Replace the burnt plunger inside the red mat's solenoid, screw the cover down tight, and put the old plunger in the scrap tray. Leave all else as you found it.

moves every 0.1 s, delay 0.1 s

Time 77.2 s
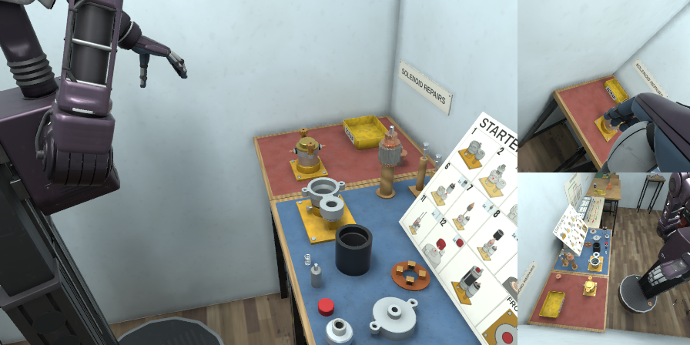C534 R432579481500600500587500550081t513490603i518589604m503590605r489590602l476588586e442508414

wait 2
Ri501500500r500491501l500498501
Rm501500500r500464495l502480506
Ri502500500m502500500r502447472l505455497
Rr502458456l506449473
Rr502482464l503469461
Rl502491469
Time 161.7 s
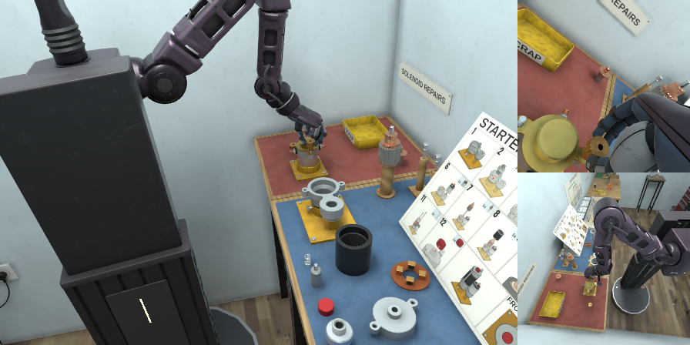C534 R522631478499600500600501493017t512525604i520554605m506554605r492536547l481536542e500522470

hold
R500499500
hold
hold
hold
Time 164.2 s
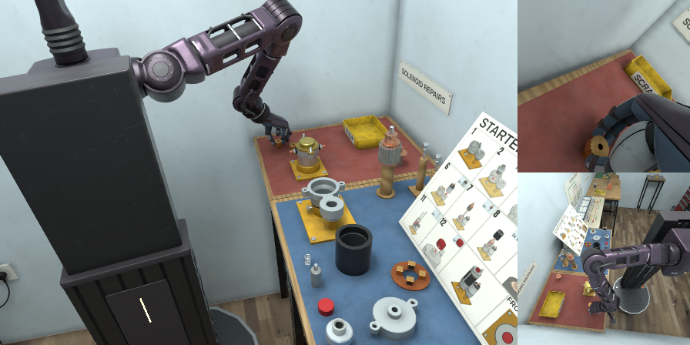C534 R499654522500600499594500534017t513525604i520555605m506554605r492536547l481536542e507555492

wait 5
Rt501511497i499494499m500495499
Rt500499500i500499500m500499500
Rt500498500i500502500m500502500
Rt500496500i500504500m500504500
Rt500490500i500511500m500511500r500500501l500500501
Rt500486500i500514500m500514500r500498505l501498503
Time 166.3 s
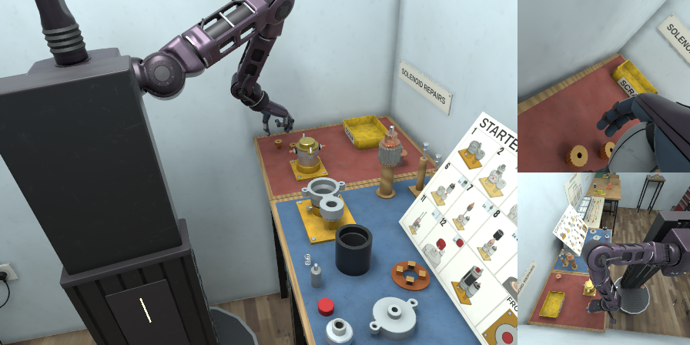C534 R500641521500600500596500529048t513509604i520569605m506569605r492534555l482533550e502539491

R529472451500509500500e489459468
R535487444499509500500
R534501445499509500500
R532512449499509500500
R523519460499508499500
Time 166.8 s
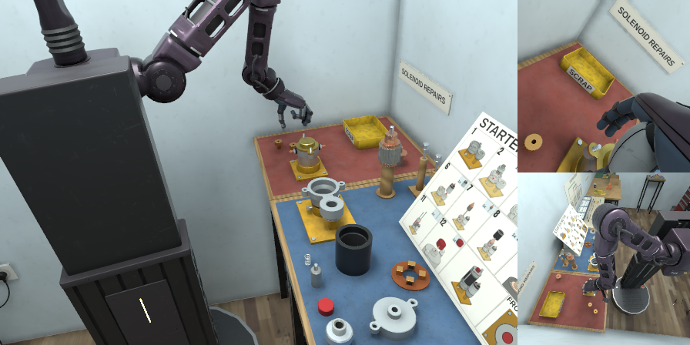C534 R514629499499600500599501514048t513509604i520569605m506569605r492534555l482533550e498521476

R511521479499506499500
R502518494500504499500
hold
hold
hold
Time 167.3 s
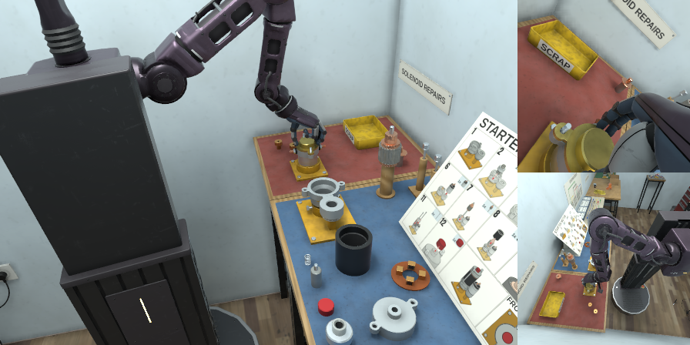C534 R520637488500600500600500505048t513509604i520569605m505569605r492534555l482533550e504529472

hold
Rt500505500i500495500m500495500
hold
Rt500505500i500495500m500495500
Rt500499500i500495500m500495500
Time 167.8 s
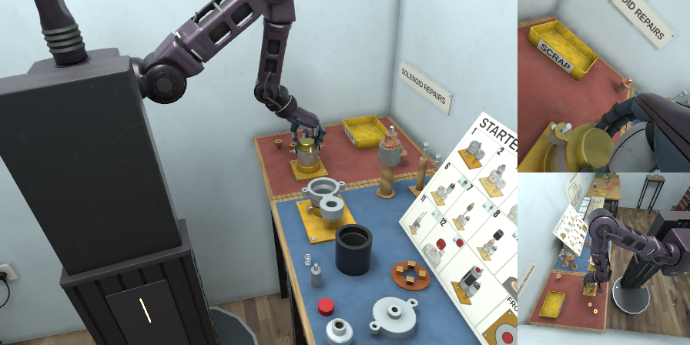C534 R520637488500600500600500505041t513512604i520565605m506566605r492534555l482533550e504529472

Rt500502500i499498500m500499500
Rt500509499i499497499m500497499r500500499l500500499
Rt501516498i499495499m500495499r500500497l501500498
Rt501516497i499493499m500494498
Rt501516497i499492499m499492498l501500498
Ri499491499r500500498l501500498
Rm500492498r500500498
Rr499500498l500500498
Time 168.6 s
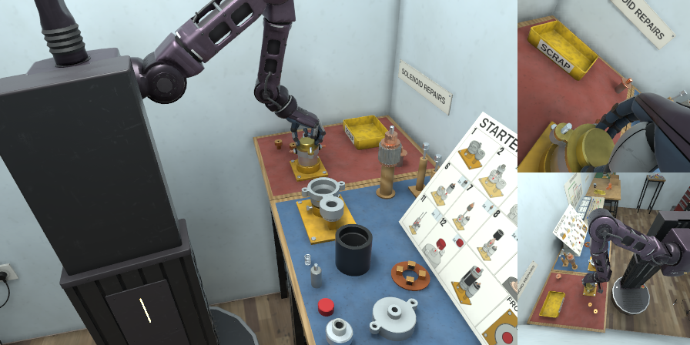C534 R520637488500600500600500505038t513514604i520564606m505564605r492534551l483533547e504529472

hold
Rr500500498l500500498
R498499501
R498496501
R499491500r500501499l500501499
R499483500
R500477503
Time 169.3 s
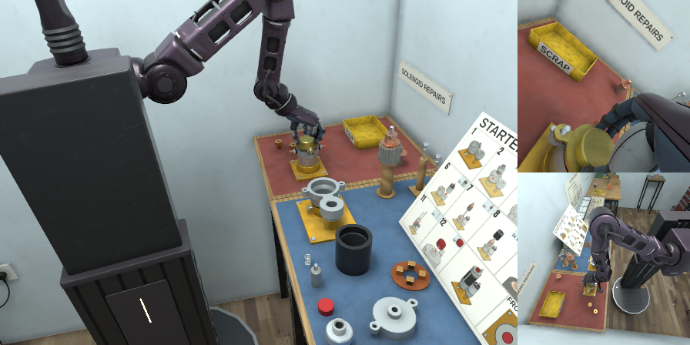C534 R520635488500600500600500505038t513514604i520564606m505564605r492534548l482533544e504527472

R504475522499499500500r499501499l500501499e478477512
R510477543499498500500e475482526
R514488563500497500500e479496538
R514503568501496500500
R512527559500495500500
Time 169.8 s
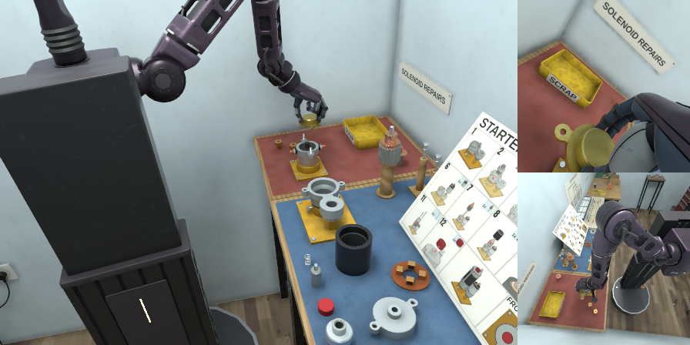C534 R525626506500600499600500508038t513514604i520564606m505564605r491535547l482535543e494519480

R510547545500495500500
R507562526501496500500e531564516
R504563512501497500500
R501551503
R499535500
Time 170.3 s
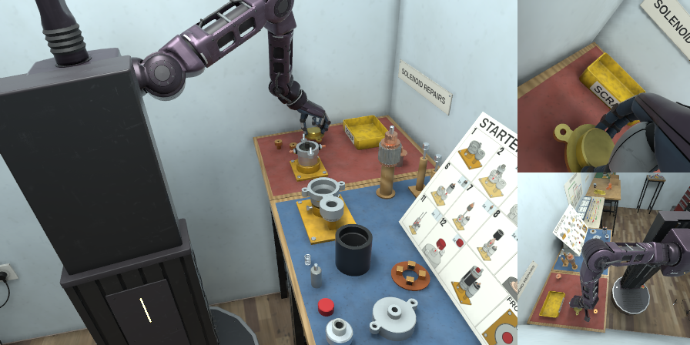C534 R529651523499600499599501515038t513514604i520564606m505564605r491535547l482535543e502542492

R499517499
hold
hold
Rt500512498i500494499m500494499
Rt500504500i500498500m500498500
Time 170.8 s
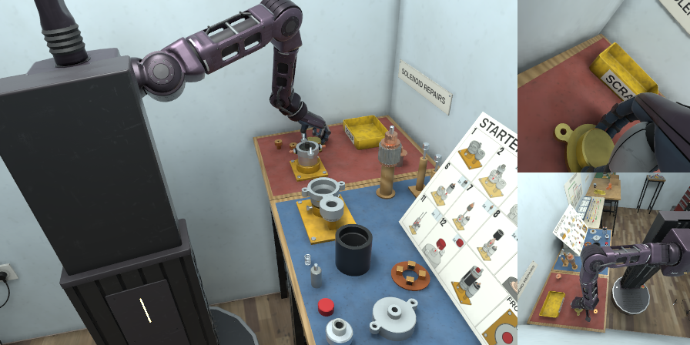C534 R529657523500600499599500515038t512514604i520563606m505564605r491535547l482535543e507552490

Rt500499500i500501500m500501500
Rt500497500i499503500m500503500
Rt500497500i500504500m500504500
Ri500503500
Rt500499500
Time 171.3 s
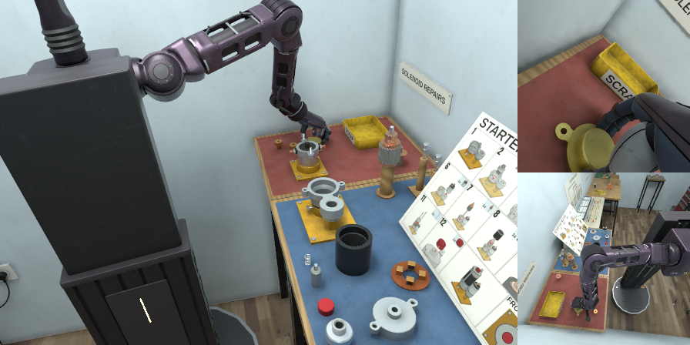C534 R529657523500600499599500515044t512510604i520566606m505567605r491535547l482535543e507552490

Ri500502500
R499498500m500501500
R499488500
R499474499i500501500r500500501l500500501
R498455497r500499504l501498502
R496443492500504500500r500499503l500499504e472443502
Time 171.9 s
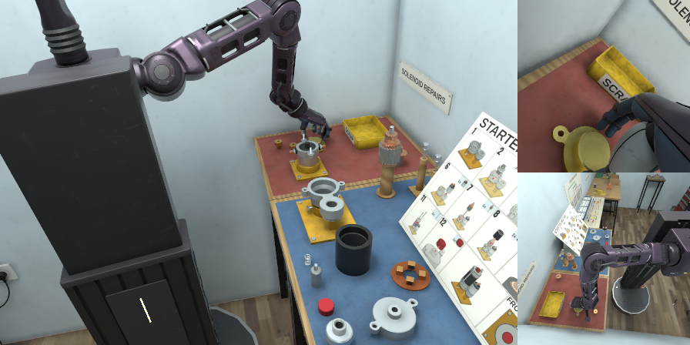C534 R529653523500600499599500515047t512510604i520569606m505569605r491535548l482535543e505548491

R494442480500523500500r500499506l500499503e466444503
R491450466500544500500e467455503
R488470454500557500500l500500501e480474501
R487488451499556500500r500500502l501500501
R490499465498538501500i500499500l501500501
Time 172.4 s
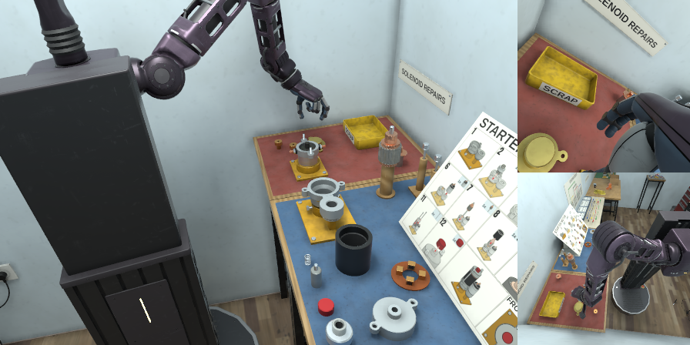C534 R526629511500600501595500468047t512510604i520569606m505569605r491534554l482533547e492524491

R495501484l501500501
R498501497499504500500l500500501
R498500499l500500502
hold
hold
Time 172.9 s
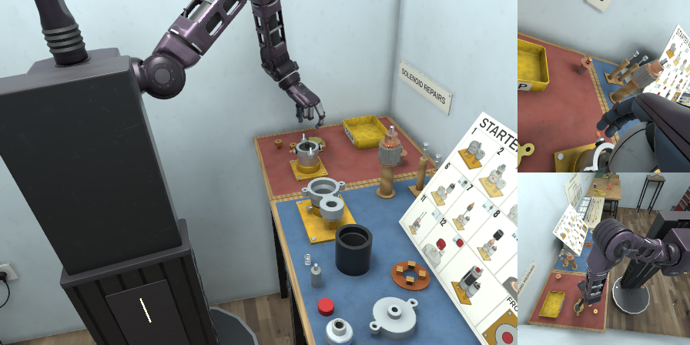C534 R524629502500600500579500438046t512510604i520568606m505569605r491534556l482533549e492524491

R499500496t501505500i500495500m500495500
R497500492
R496499488t500505500i500495500m500495500
R495499486t500504500i500494500m500495500
R495500483t500504500i500494500m500495500
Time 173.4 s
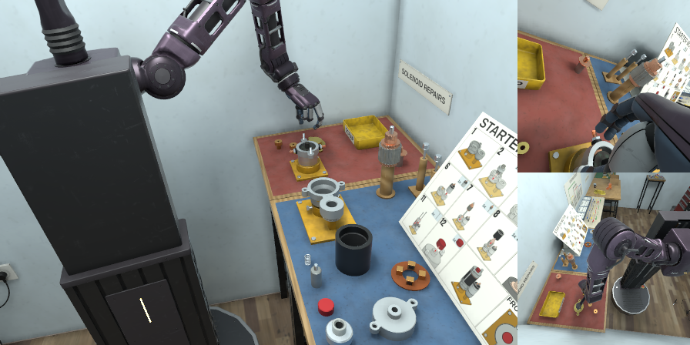C534 R523629499500600499579500438037t513514604i520564606m505564605r491534556l482533550e492523490

R495501481t500504500i500494500m500495500
R495504480t500504500i500494500m500495500
R494508481t500504500i500494500m500495500
R495512486t500504500i500494500m500495500
R497515491500500500500t500504500i500494500m500495500
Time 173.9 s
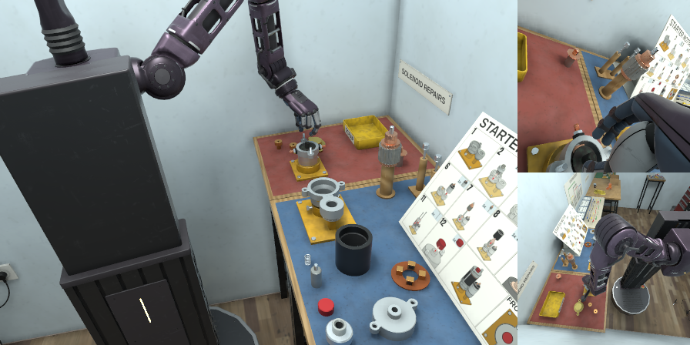C534 R521630491500600500579500438023t513520604i520554606m505556605r491534556l482533550e492522489

R499517496t500505500i500494500m500495500
R499518498t500505500i500494500m500495500
R499512500t500505500i500493500m500495500
R499505500t500505500i500498499m500495500
Rt500502500i499499499m500498500
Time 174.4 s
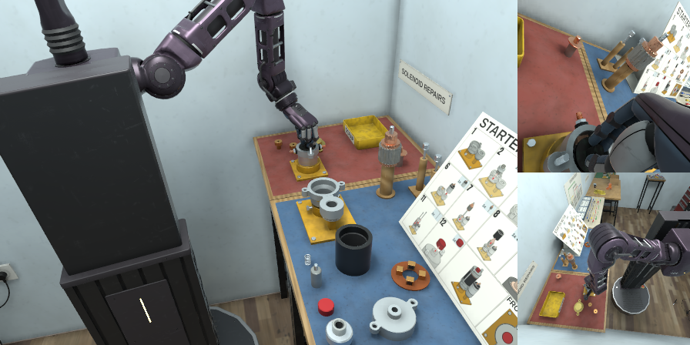C534 R520638488500600500579500438008t513526605i520545606m505549606r491534556l482533550e496529490

Rt500506498i499496498m500497498r500500499
Rt501511496i498493498m500495497r500500497l500500498
Rl501500498
Rm499494497
R498498500t500511497r500500498l501501498
